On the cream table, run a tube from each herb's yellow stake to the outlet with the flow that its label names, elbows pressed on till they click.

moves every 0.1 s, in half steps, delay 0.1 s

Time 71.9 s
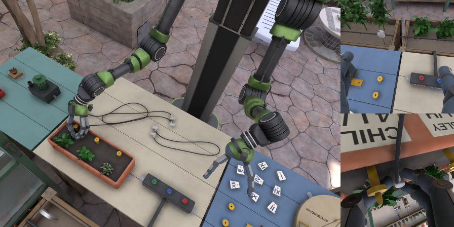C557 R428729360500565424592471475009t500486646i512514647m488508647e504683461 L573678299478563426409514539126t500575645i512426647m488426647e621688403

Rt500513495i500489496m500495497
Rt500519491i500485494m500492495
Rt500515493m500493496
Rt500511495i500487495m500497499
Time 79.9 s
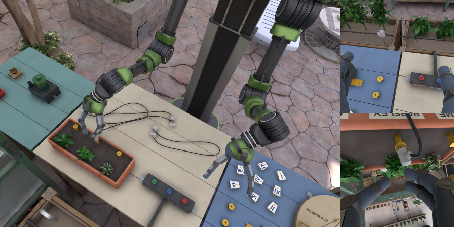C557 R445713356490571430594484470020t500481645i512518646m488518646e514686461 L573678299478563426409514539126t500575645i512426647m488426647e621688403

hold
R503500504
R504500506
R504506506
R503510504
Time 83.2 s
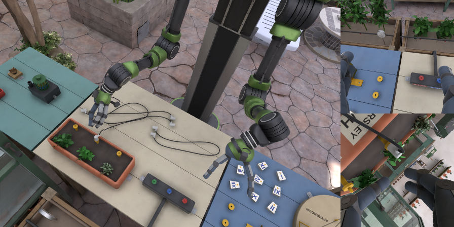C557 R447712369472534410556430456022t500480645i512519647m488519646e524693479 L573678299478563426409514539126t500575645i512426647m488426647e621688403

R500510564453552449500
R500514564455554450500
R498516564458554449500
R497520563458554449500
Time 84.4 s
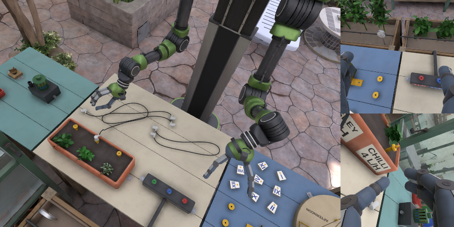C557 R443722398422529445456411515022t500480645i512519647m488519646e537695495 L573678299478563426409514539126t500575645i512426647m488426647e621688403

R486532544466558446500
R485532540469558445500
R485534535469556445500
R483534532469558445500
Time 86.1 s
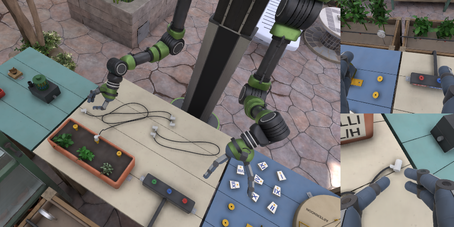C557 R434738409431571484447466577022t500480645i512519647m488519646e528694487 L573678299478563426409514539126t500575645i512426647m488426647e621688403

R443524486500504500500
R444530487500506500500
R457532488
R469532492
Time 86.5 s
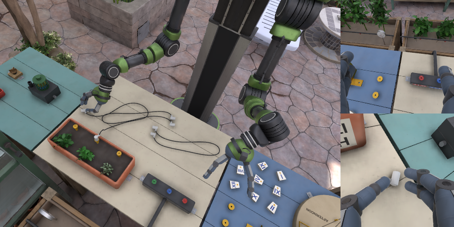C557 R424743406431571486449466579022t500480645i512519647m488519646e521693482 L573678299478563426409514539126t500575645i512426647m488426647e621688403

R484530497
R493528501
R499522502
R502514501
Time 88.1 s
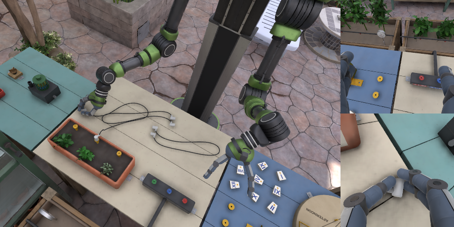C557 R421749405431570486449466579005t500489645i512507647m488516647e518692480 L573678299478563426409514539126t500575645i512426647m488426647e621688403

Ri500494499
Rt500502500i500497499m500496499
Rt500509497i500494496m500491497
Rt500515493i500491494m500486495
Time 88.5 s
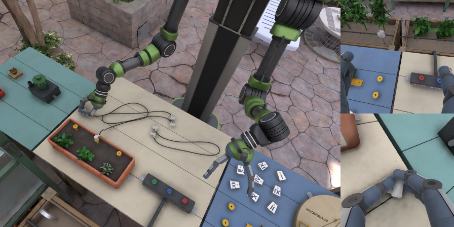C557 R421749405431571486449466579001t500490645i512501646m488515647e518692480 L573678299478563426409514539126t500575645i512426647m488426647e621688403

Rt500516492i500490494m500485494
Rt500514493i500492496
hold
hold
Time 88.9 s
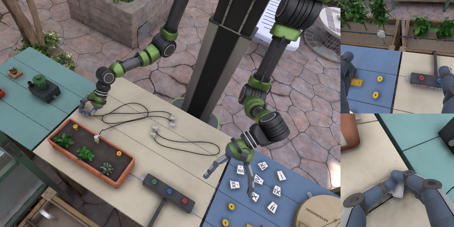C557 R421749405431571486449466579000t500492643i512499644m488515647e518692480 L573678299478563426409514539126t500575645i512426647m488426647e621688403

R502490505
R503474504501498503500
R506456501502494510500
R513444495506486520500t500508497i500497499m500489496
R525442490515472534500t500504499i500499500m500492498
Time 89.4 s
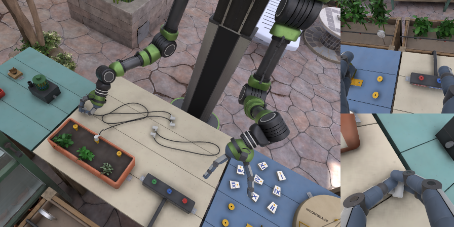C557 R422744405428568485449463577000t500492643i512499644m488515647e520693481 L573678299478563426409514539126t500575645i512426647m488426647e621688403

R535444481525460545500
R546448473533450551500i500499499
R556452467537446553500
R563454461539444554500
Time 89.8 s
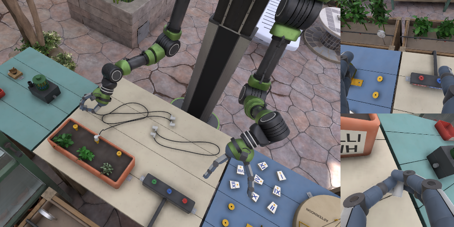C557 R427736402419553477445442560000t500491644i512500645m488515647e526694485 L573678299478563426409514539126t500575645i512426647m488426647e621688403

R570458456538444551500
R576462452538444551500
R581464446538442549500
R588468442538442549500
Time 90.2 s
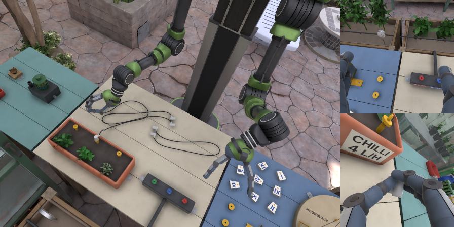C557 R438729394416536460452417528000t500491644i512500644m488515647e532695489 L573678299478563426409514539126t500575645i512426647m488426647e621688403

R590470437538442549500
R594474434538442549500
R597474431538442549500
R599476428538442549500
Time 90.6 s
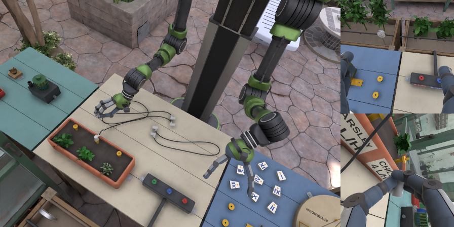C557 R453724383424524440473404495000t500491644i512500644m488515647e534695490 L573678299478563426409514539126t500575645i512426647m488426647e621688403

R602478427537442549500
R603482423537442549500
R604484421538442549500
R603486419538444551500
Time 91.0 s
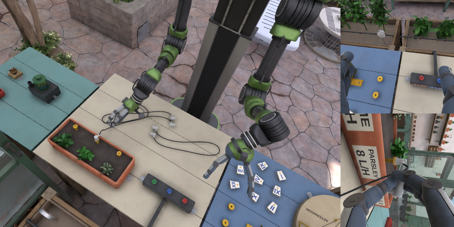C557 R469721370440520422505404471000t500491644i512500644m488515647e534695489 L573678299478563426409514539126t500575645i512426647m488426647e621688403

R602488416539444552500
R602492416539446554500
R601492415539448554500
R598496416540450555500
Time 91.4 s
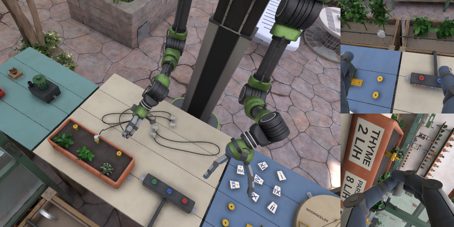C557 R486719356460524411543420459000t500491644i512500644m488515647e534694482 L573678299478563426409514539126t500575645i512426647m488426647e621688403

R594496414542452556500
R590498414543454558500
R584500416543456558500
R577504422545458559500
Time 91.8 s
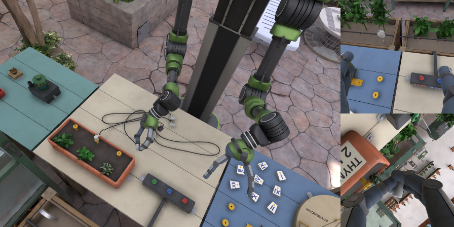C557 R502719342475535410575448459000t500491644i512500644m488515647e535692470 L573678299478563426409514539126t500575645i512426647m488426647e621688403

R569506425548462558500
R559508428549466559500
R550510433552470558500
R536512439554472559500
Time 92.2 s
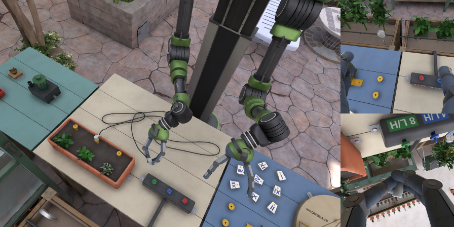C557 R513721329479551416594487469000t500491644i512500644m488515647e538687455 L573678299478563426409514539126t500575645i512426647m488426647e621688403

R526514446556476555500
R514514456546482542500
R505514467535490528500
R500510482520494514500
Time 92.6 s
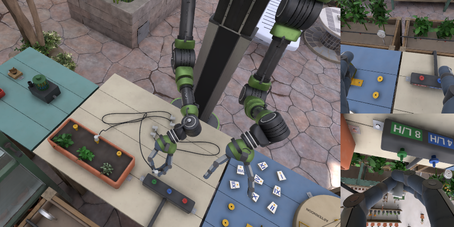C557 R517724321472566430596522483000t500491644i512500644m488515647e541678441 L573678299478563426409514539126t500575645i512426647m488426647e621688403

hold
hold
hold
hold
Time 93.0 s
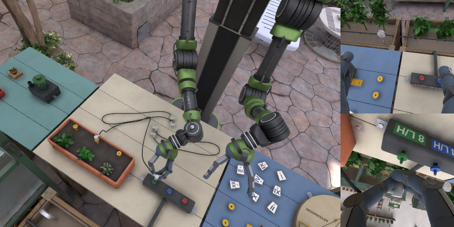C557 R517725319471569434595527486000t500491644i512500644m488515647e542677438 L573678299478563426409514539126t500575645i512426647m488426647e621688403

R499498502
R497504501500502500500
R496514500499504497500
R493524501
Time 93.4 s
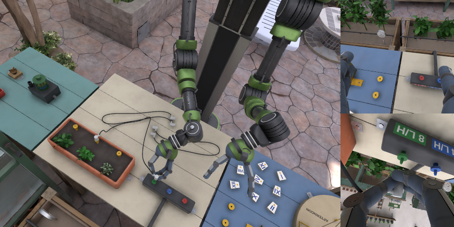C557 R516726319470569434595527485000t500491644i512500644m488515647e542676438 L573678299478563426409514539126t500575645i512426647m488426647e621688403

R493530501499504497500
R495528502499502497500
R497524501
R499518502
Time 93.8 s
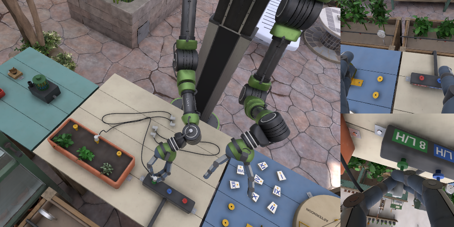C557 R516731318470570435595525483000t500491644i512500644m488515647e542675436 L573678299478563426409514539126t500575645i512426647m488426647e621688403

R501514503
R500510504
R500510504
hold
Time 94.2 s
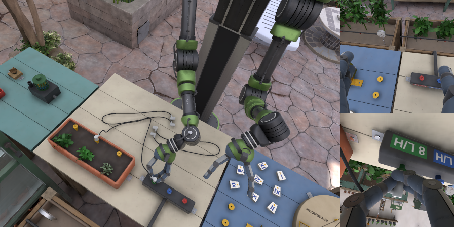C557 R516733318470570435595525483000t500491644i512500644m488515647e542674435 L573678299478563426409514539126t500575645i512426647m488426647e621688403

R499504502
hold
hold
hold
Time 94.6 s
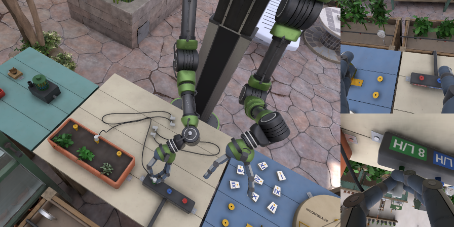C557 R516734318470570435595525483000t500491644i512500644m488515647e542674434 L573678299478563426409514539126t500575645i512426647m488426647e621688403

R498504504t500509496i500495498m500489496
R498506504t500518490i500488494m500481492
R498512504t500528481i500480488m500473486
R499516502t500533476i500477484m500468482
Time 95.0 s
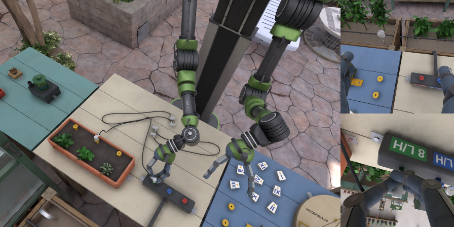C557 R516735318470569434595525483000t500493643i512497644m488514647e542673434 L573678299478563426409514539126t500575645i512426647m488426647e621688403

R499520502t500534474i500475482m500465480
R499522502m500466480
Rt500532476i500479485
Rt500531477i500482487m500466481
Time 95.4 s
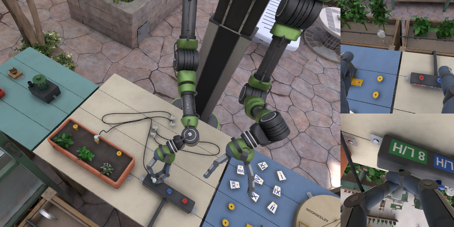C557 R516736318470569434595525483000t500495641i512492641m488514646e542672433 L573678300478563426409514539126t500575645i512426647m488426647e621688403

R499512502t500522485i500492493m500474487
R499506502t500503498i500511502m500490496
R499504502t500488504i500525506m500503500
R499500502t500485505i500524506m500504500
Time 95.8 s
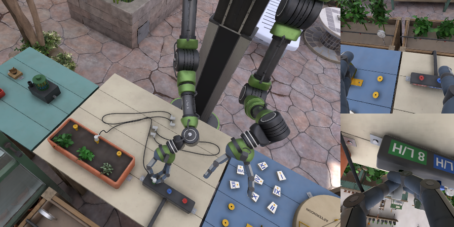C557 R516736318470569434595525483000t500494641i512498641m488514646e542673433 L573678299478563426409514539126t500575645i512426647m488426647e621688403

R499498502t500483505m500505500
R500492504t500487503
R506492516t500491502i500509502m500501500
R509490527498502499500
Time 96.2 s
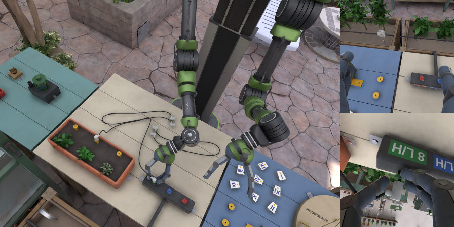C557 R516736319471570435595525483023t500477646i512516646m488519646e542673434 L573678299478563426409514539126t500575645i512426647m488426647e621688403

R510482529495510491500t500498500i500506501
R507470523493520483500t500502499
R503460512490528475500t500505499i500499500
R498454504488530470500t500505499
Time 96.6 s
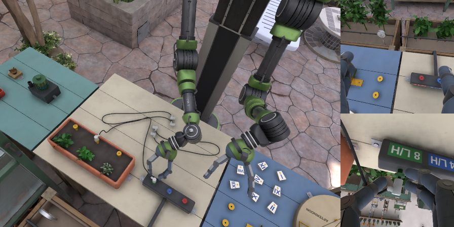C557 R517732322470570435595517475026t500477646i512521647m488518646e542676438 L573678299478563426409514539126t500575645i512426647m488426647e621688403

R491456496488532470500t500504499
R485458490488532470500
R477464487488532470500i500499500
R474474485488530470500t500501500
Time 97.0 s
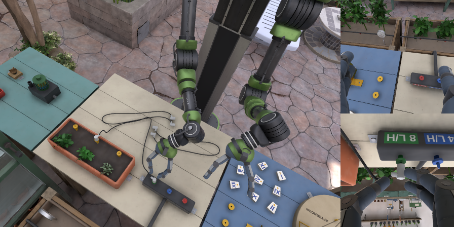C557 R515726321470570435591499458021t500480645i512519647m488518646e541674435 L573678299478563426409514539126t500575645i512426647m488426647e621688403

R472484484489528472500
R472492484491522478500
R480496491495516487500
hold
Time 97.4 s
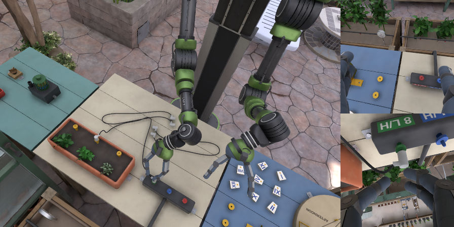C557 R511724318471571435583485446020t500481645i512518647m488518646e539670430 L573678299478563426409514539126t500575645i512426647m488426647e621688403

hold
hold
hold
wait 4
R498504504
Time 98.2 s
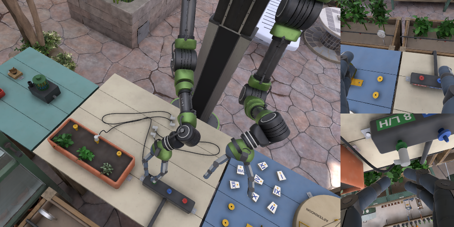C557 R511724318470571436582484445020t500481645i512518647m488518646e539670430 L573678299478563426409514539126t500575645i512426647m488426647e621688403

R499512506
R499516506
R502518505
R501522507
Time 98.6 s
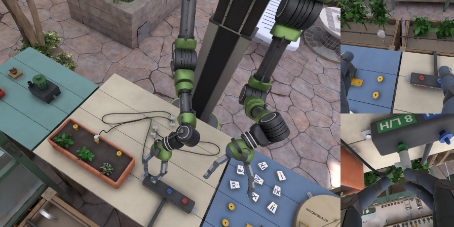C557 R511725318470570435582484445020t500481645i512518646m488518646e539669430 L573678299478563426409514539126t500575645i512426647m488426647e621688403

R500532509
R499540511
R498546513
R498548513i500505503
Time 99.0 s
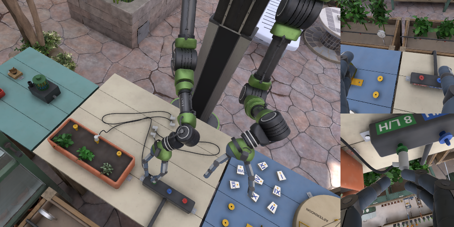C557 R511726318470569434582483445018t500481645i512513643m488518646e539669429 L573678300478563425409514539126t500575645i512426647m488426647e621688403

R500550513i500507504
R500550513i500508506
Ri500509507
Ri500510508
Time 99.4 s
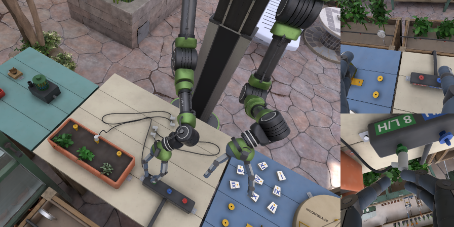C557 R511727318471568433582482445018t500481645i512513642m488518646e539669429 L573678300478563425409514539126t500575645i512426647m488426647e621688403

Ri500512508
Ri500513509
Ri500515509
R498540513i500516509
R496524513i500517509
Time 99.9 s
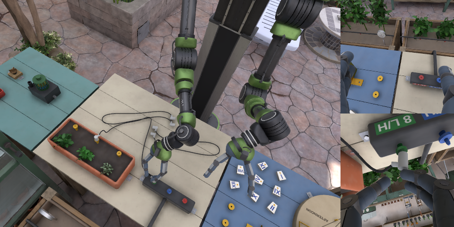C557 R511726318471568433582482445018t500481645i512513644m488518646e538669429 L573677300478563425409514539126t500575645i512426647m488426647e621688403

R497514510508498502500i500518508
R504510502i500518507
R508516497i500516505
R507522499
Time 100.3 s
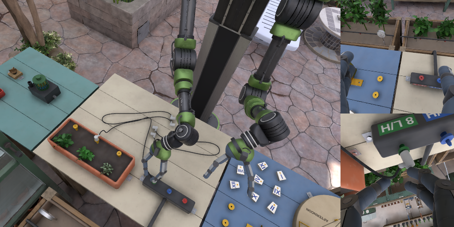C557 R511726318471570435582483445023t500481645i512524650m488518646e538670430 L573678299478563426409514539126t500575645i512426647m488426647e621688403

R505532504i500507502
R503530508i500499499
R499532511i500493498
R499520506i500489496
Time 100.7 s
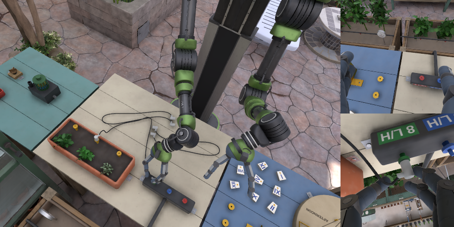C557 R512731318471571435582484446027t500481645i512531651m488518646e539669429 L573678299478563426409513539126t500575645i512426647m488426647e621688403

R498514508i500488496
Ri500486495
R497508510i500484495
Ri500483495
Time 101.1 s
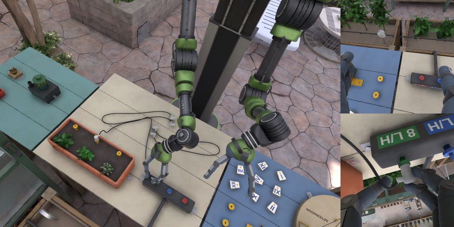C557 R512732318471570435582483446025t500481645i512529649m488517646e539669429 L573678299478563426409513539126t500575645i512426647m488426647e621688403

Ri500481495m500501501
Ri500480494
R495502511i500478493
R494488508i500477493
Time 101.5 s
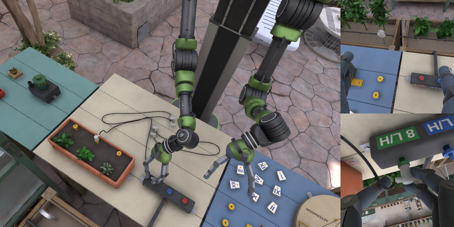C557 R512732318471570435582483446025t500481645i512527648m488518647e539669429 L573678299478563426409513539126t500575645i512426647m488426647e621688403

R493472505i500476492
R494468504i500474491
R493470501i500474491
R492488503i500474491
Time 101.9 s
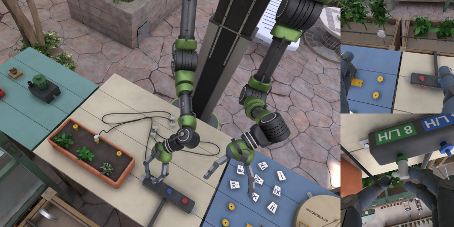C557 R512730317471571436583484446023t500480646i512523648m488518647e539669429 L573678299478563426409513539126t500575645i512426647m488426647e621688403

R490502506i500475490
R491512509i500475490
R489520513i500475490
R489524513i500474490
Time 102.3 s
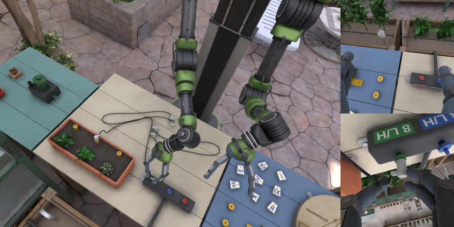C557 R513730317471570435583483446023t500480646i512521647m488518647e539669429 L573678299478563426409513539126t500575645i512426647m488426647e621688403

R489526515t500502500i500474490
Ri500474490
Ri500473489
hold
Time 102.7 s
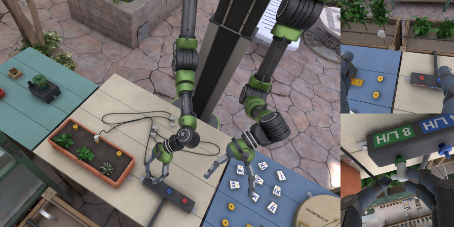C557 R513731317472570434583483446022t500480646i512521647m488518647e539669429 L573678299478563426409513539126t500575645i512426647m488426647e621688403

Ri500473489
Rt500502499i500472489
hold
R486506511i500472489
R486490507i500471489
R485474504
R486462502
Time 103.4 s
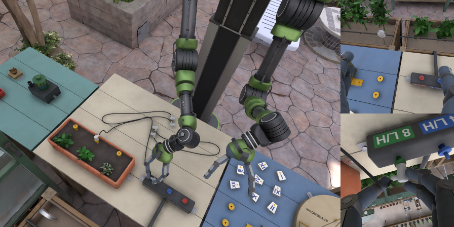C557 R513731317472570435583483446021t500481645i512520647m488518647e539669429 L573678299478563426409513539126t500575645i512426647m488426647e621688403

R486456502i500471488
R486454502
R486464507i500472487
Rt500499500i500492496
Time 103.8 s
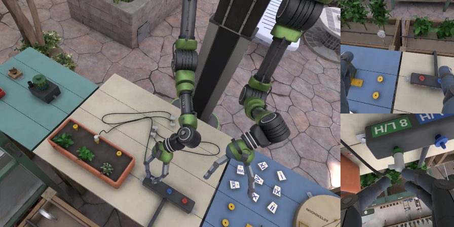C557 R511725317471571436582484445010t500482645i512500640m488518647e539669430 L573678299478563426409513539126t500575645i512426647m488426647e621688403

Ri500517508
Ri500523510
Ri500520508
hold
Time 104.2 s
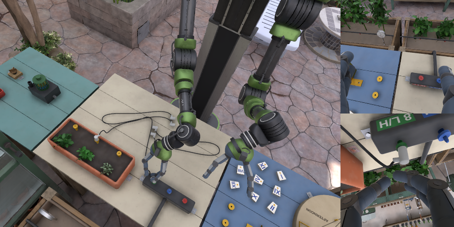C557 R511724317471571436582484445016t500481645i512510645m488518647e539669430 L573678299478563426409514539126t500575645i512426647m488426647e621688403

hold
hold
hold
R498498504
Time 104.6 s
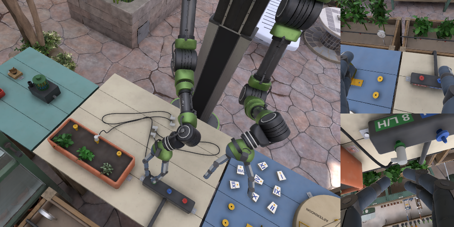C557 R511724317471571436582484445020t500481645i512517647m488518647e539670430 L573678299478563426409514539126t500575645i512426647m488426647e621688403

hold
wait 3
R497498507
R496500509
R496508509
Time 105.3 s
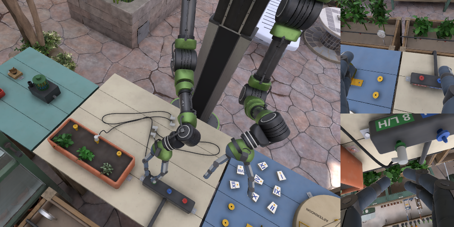C557 R511724318471571436582484445020t500481645i512517647m488518647e539670430 L573678299478563426409514539126t500575645i512426647m488426647e621688403

R497518505
R498518504
R501514503
R504510502
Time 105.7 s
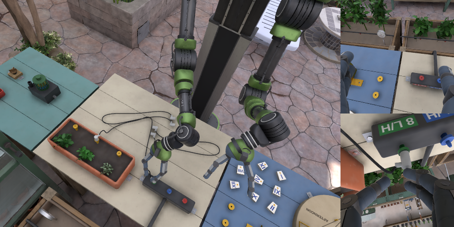C557 R511726318471571435582484445020t500481645i512517646m488518647e539670430 L573678299478563426409514539126t500575645i512426647m488426647e621688403

R503514504i500501500
R502520505
R501528507i500503501
R499534511
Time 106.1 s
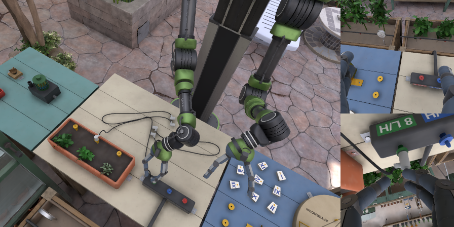C557 R511727318471570434582483446019t500481645i512516645m488518647e539670430 L573678299478563426409514539126t500575645i512426647m488426647e621688403

R500540513
R499544515i500503503
R499546515
R499546515i500503504
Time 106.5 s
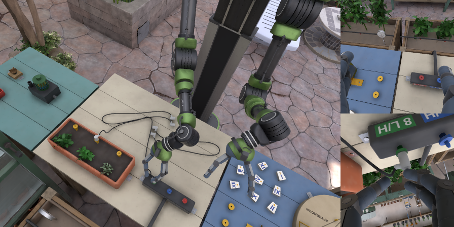C557 R511727318471568433582482446020t500481645i512518644m488518647e539670430 L573678300478563425409514539126t500575645i512426647m488426647e621688403

hold
Ri500503505
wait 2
R499530511i500503505
R499514506i500504505
